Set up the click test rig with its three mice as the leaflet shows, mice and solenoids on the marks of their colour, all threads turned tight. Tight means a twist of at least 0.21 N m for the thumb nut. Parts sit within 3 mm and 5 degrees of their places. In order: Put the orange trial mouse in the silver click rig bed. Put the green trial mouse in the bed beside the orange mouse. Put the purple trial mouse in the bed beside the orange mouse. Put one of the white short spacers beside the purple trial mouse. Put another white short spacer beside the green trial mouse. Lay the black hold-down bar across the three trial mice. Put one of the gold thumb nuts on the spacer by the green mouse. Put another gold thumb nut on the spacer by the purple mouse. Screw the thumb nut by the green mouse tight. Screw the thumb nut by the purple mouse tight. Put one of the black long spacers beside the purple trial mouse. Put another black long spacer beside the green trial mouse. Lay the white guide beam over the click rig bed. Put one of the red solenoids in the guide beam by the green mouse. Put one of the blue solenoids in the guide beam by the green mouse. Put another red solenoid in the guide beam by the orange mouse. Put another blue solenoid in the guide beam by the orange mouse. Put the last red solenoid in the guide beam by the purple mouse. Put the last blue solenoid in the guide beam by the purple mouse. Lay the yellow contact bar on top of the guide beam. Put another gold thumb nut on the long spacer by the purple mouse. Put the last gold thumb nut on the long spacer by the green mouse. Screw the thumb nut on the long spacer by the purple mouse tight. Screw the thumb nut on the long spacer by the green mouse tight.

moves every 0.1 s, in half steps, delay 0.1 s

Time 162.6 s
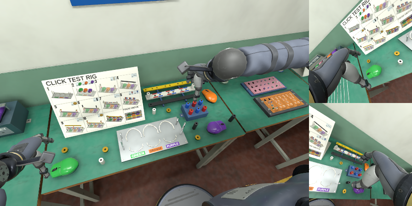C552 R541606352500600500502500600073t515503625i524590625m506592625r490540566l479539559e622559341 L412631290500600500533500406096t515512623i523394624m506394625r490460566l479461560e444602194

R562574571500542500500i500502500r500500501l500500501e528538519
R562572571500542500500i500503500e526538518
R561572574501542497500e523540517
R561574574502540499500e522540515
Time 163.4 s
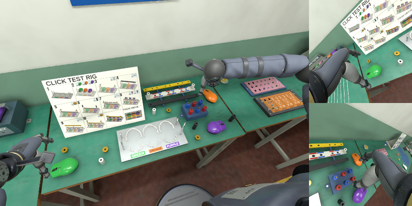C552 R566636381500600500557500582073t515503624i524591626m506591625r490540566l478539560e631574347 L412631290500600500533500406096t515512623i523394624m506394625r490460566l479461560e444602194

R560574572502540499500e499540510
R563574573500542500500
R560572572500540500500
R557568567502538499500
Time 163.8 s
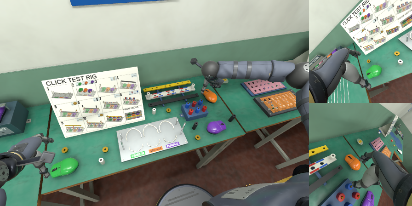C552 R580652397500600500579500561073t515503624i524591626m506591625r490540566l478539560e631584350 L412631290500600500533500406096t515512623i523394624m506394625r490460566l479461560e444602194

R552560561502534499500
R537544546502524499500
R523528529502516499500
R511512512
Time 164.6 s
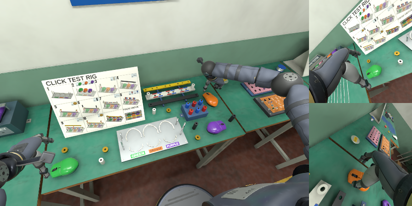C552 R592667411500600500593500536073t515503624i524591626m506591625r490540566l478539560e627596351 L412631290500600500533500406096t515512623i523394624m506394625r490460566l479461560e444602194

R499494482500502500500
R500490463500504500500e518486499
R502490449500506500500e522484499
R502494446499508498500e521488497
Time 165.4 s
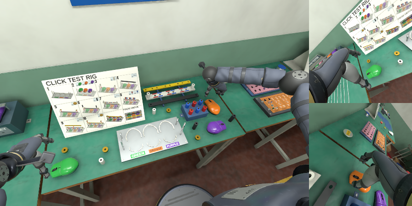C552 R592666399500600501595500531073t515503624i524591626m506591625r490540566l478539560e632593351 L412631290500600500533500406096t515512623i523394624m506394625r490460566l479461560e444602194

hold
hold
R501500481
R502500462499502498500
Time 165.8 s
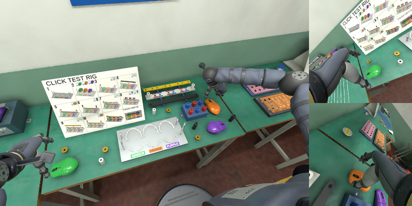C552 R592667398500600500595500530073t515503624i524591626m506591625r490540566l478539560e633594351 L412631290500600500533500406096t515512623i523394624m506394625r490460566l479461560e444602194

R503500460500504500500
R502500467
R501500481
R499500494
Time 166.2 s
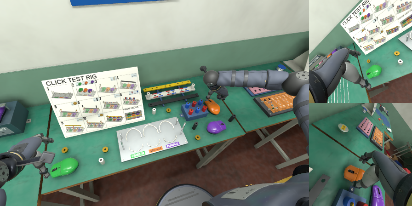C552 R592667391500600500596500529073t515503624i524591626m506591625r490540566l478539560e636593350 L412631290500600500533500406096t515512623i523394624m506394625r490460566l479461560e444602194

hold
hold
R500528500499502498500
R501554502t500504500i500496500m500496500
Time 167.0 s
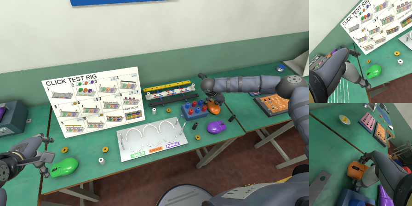C552 R592679390501600500596500527064t515507624i524587625m506585625r490540566l478539560e634599351 L412631290500600500533500406096t515512623i523394624m506394625r490460566l479461560e444603194

Rt500504500i500495500m500495500
Rt500499500i500495500m501500500
Ri500495500m500501500
Ri500495500
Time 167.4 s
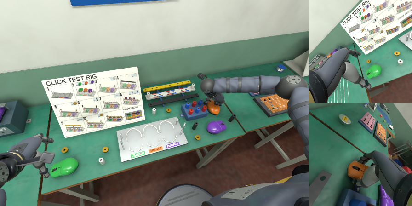C552 R592679390500600500596500527059t515507624i524580626m506584626r490540566l478539560e633599351 L412631290500600500533500406096t515512623i523394624m506394625r490460566l479461560e444603194

Rt500507500i500499500m500496500r500500499l501500499
Rt501514500i499497500m500493499r500500497l501500497
Rt501519498i499494499m500491498
Rr500500497l501500497
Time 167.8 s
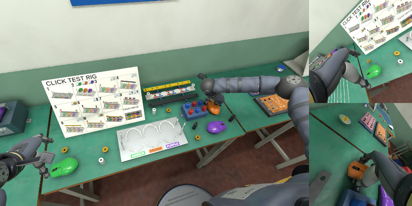C552 R592679390500600500596500527056t515510625i523580626m506582625r490540564l479539557e633599351 L412631290500600500533500406096t515512623i523394624m506394625r490460566l479461560e444603194

R500498500500498500500i500491499m500491498r500500497l501500497
R500480500500492500500r500500497
R499460498500484500500r500500497l500500498
R498442496500472500500r500500497l500500498
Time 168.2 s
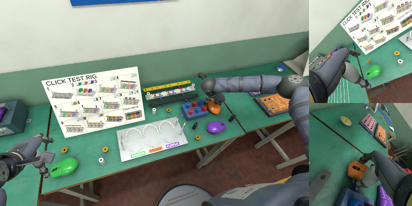C552 R592676390500600500595500531056t516510624i524580625m507582625r490540561l479539555e634598351 L412631290500600500533500406096t515512623i523394624m506394625r490460566l479461560e444603194

R495432496500462500500
R489428492500456500500r500501498l500501498
R484430488498454501500e530450488
R475432484500454500500
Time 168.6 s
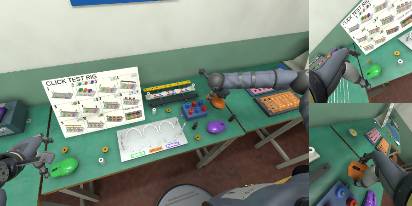C552 R590660389500600500579500561056t516510624i524580625m507582625r490540558l479540552e642587348 L412631290500600500533500406096t515512623i523394624m506394625r490460566l479461560e444603194

R467436477500454500500r500501499l500501499
R459446472500454500500
R453454469500456500500
R446464464500456500500t501517499r499501499l500501499e491474496
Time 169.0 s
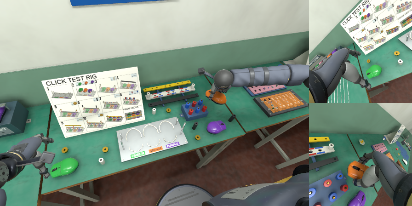C552 R581648383500600500554500584056t516510624i524580625m507582625r490541557l478541551e644580346 L412631290500600500533500406096t515512623i523394624m506394625r490460566l479461560e444602194

R440472462500454500500e489476497
R439480460500454500500e486484499
R438486459498454501500r500502499e482490501
R438490459498454501500
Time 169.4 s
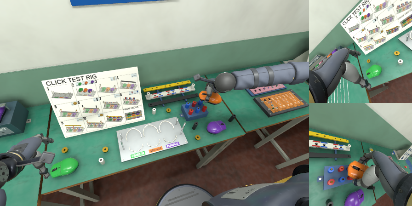C552 R568643374501600500523500597055t516510625i524580625m507582625r490542556l478542551e641576346 L412631290500600500533500406096t515512623i523394624m506394625r490460566l479461560e444603194

R438494459500456500500
R438496459500456500500
R437496460498454501500
R438496459498454501500e476494502
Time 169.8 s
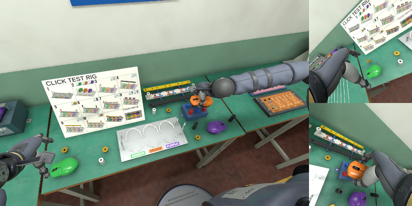C552 R556642367501600500493500600055t516510625i524580625m507582625r490543556l478542550e637576347 L412631290500600500533500406096t515512623i523394624m506394625r490460566l479461560e444602194

R438494459501454502500e473492501
R438494459501454502500e473494501
R437496457498454501500
R438494459498456501500
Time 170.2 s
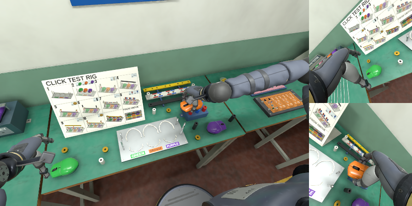C552 R541641356501600500455500589055t516510625i524580625m507582625r490543556l478542550e630575348 L412631290500600500533500406096t515512623i523394624m506394625r490460566l479461560e444602194

R438494459500456500500
R438496459501454502500
R438496459501454502500
R438498459500456500500e462504501
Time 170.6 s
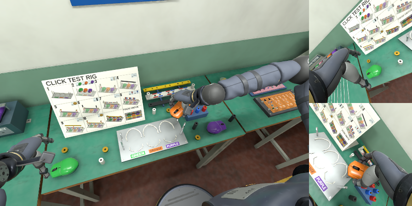C552 R527640347501600501428500569055t516510625i524580625m507582625r490543556l478542550e623576348 L412631290500600500533500406096t515512623i523394624m506394625r490460566l479461560e444602194

R438502459498454501500e461502499
R439510460498454501500
R440520462501456502500
R446532464501456502500
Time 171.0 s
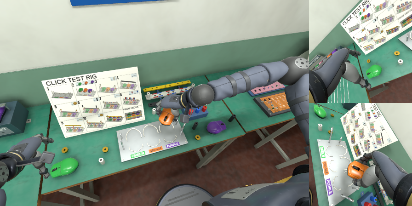C552 R515642340501600500411501545055t516510625i524580625m507582625r490543556l478542550e616577348 L412631290500600500533500406096t515512623i523394624m506394625r490460566l479461560e444602194

R452542467498454501500
R460552474498454501500
R468562479501454502500
R478568485501454502500e478552501
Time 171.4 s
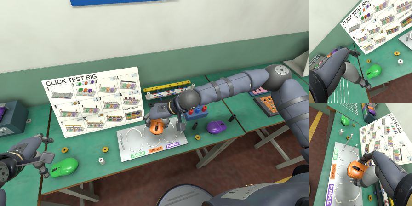C552 R505652333500600500401500512055t516510625i524580625m507582625r490543556l478542550e607586349 L412631290500600500533500406096t515512623i523394624m506394625r490460566l479461560e444602194

R485570490501456502500
R493566495501460502500
R496558497500464500500
R500544500500474500500
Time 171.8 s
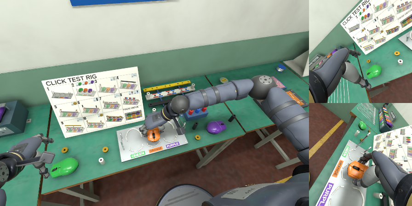C552 R502666331500600500402500481055t516510625i524580625m507582625r490543556l478542550e603599349 L412631290500600500533500406096t515512623i523394624m506394625r490460566l479461560e444603194

R500532500501486502500
R500518500501494502500
hold
hold
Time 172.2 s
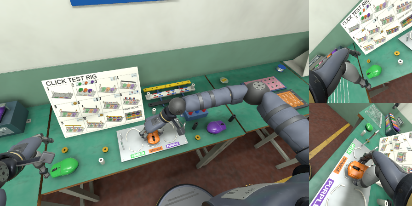C552 R502673331499600500404500471055t516510625i524580625m507582625r490543556l478542550e602607348 L412631290500600500533500406096t515512623i523394624m506394625r490460566l479461560e444603194

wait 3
R502500499502498499500
R501502497504496498500
R501506497
R500510500
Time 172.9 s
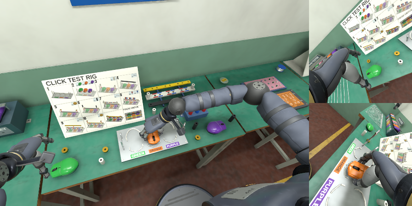C552 R502673331500600502405501469055t516510625i524580625m507582625r490543556l478542550e601606348 L412631290500600500533500406096t515512623i523394624m506394625r490460566l479461560e444603194

R501512502
R502512499
R502508499
hold
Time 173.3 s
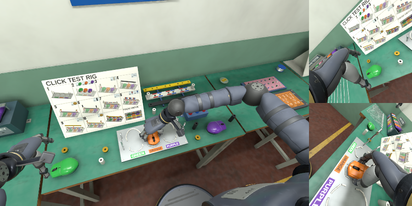C552 R502675331500600502405501469055t516510625i524580625m507582625r490543556l478542550e601608348 L412631290500600500533500406096t515512623i523394624m506394625r490460566l479461560e444603194

R500500500
hold
Rt501516498i499492499m499493499
Rt501508500i500496500m500496500
Rt500499500i500501500m501500500
Rt500498500i500502500m500502500
Rt500498500i500503500m500503500
Rt500497500i500504500m500504500
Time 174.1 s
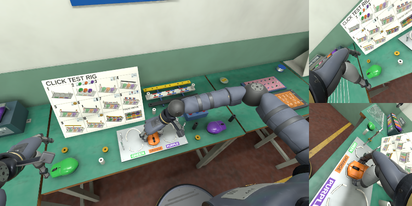C552 R502676331500600502405501469059t516508625i524581626m507583625r490543556l478542550e601608348 L412631290500600500533500406096t515512623i523394624m506394625r490460566l479461560e444603194

Rt500497500
Rt499499500i500504500m500502500r500499502l500499501
Rr500498506l501498505
Rr500498504l500498504
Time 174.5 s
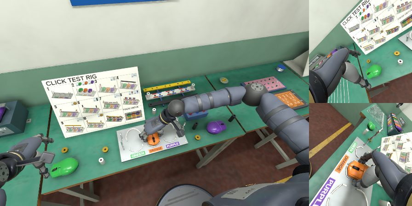C552 R502676331500600502405501469066t515506625i524586626m507587625r490543557l478541551e601608348 L412631290500600500533500406096t515512623i523394624m506394625r490460566l479461560e444603194

R500498500r500498507l501499506 Lt500499500i500502501m500501500
R500484500e501482502 L496518500t500491501i500512501m500509500
R500464500r500499505l501499504 L486544503t500488501i500514501m500512500
R509458495500494500500r500500502l500500502 L475576505t500487501m500512500
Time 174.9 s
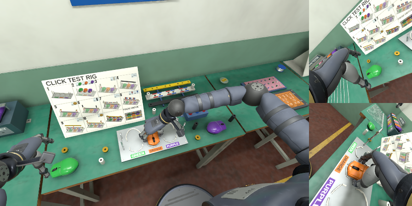C552 R502673331500600502405501469066t515506625i524587626m507587625r490540564l479540558e601605348 L411634290500600500533500406091t515507624i523403626m506399625r490460566l479461560e444602194

R523462487500486500500l500500501 L467602507t500496500m500505500
R546470472500474500500 L464612509t500499500i501500500m501500500e493500513
R572480456500462500500t500499500i500502500m499502500 L465610508t500494500i500504500m500504500r500500499l500500499e487502523
R590490448500454500500t500497500i500504500m499504500 L472590507t500499500i501500500m500501500e487498523
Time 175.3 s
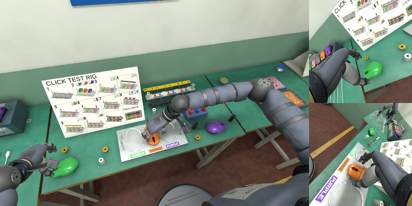C552 R507666328500600502409501460066t515506625i524587626m507587625r490540566l479539559e606603349 L405652292500600500533499406076t515499624i523409625m506407625r490460566l479461560e443602196

R602496444499450498500 L481562503t500494500i500502500m500503500e490498519
R610498455497448499500m500502500 L490534503t500501500i500499500m500501500
R616498475497446499500 Li500499500r500500501
R619500501499446498500e583510498 L500502500
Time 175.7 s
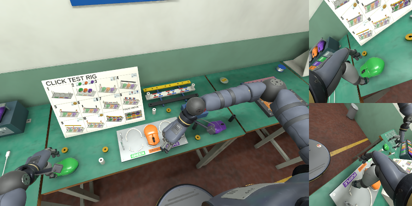C552 R531665316499600502432501427072t515503625i524591626m506590625r490540566l479539559e625606351 L400667293500600500533500406070t515495624i524410625m506410625r490460565l479461559e441602200

R617500522499448498500e579506493
R612500541498448496500e570504491 Lt500501500m500499500
R606500556498446496500e559498490
R600498566499446498500
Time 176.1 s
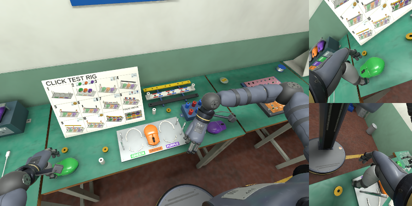C552 R553664321499600502461501408072t515503625i524591626m506590625r490540566l479539559e637607350 L400667292500600500533500406072t515497624i524409626m506410625r490460566l479461559e441601200

R597498572499446498500
R596500575499448498500
R594502576501448497500e530486493
R591504573501450497500e524484494
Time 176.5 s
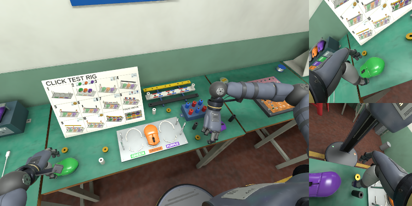C552 R577664337498600500504500400072t515503625i524591626m506590625r490540566l479539559e649605347 L400667293500600500533500406073t515497624i524409626m506409625r490460566l479461559e441602200

R585508567501452497500e519492494
R567512552501462497500e511498496
R544516535501474497500e504502498
R524514519501484497500e500502500 Le500504500
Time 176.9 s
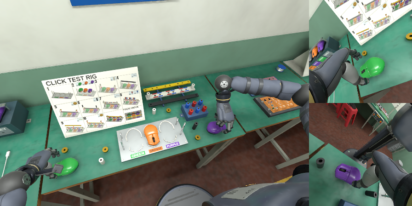C552 R591665349498600500532501405072t515503625i524591626m506590625r490540566l479539559e652604346 L400667293500600500533500406073t515497624i524409626m506409625r490460566l479461559e441601200

R508508507
R501502502
hold
hold
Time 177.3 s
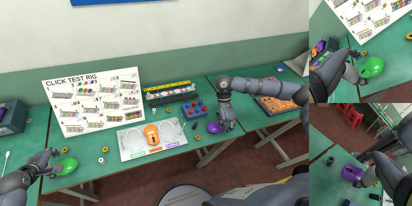C552 R594667351500600500539500408072t515503625i524591626m506590625r490540566l479539559e652605346 L400667292500600500533500406073t515497624i524409626m506409625r490460566l479461559e441602200

hold
L501526502
L501552502t500496500i500504500m500504500
L502558499m500505500
L502546499t500496500i500504500m500505500
